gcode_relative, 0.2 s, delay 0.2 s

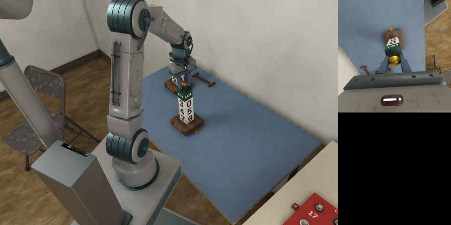R 490 13 257, 0 0 -100, -83 56 0, 31. Base. Camera -317 -431 985, 60 40 -69, 47 -88 -10

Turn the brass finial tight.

G91 G1 X0.0 Y0.3 Z-0.1 A-0.2 B0.1 C-22.3 S20.6
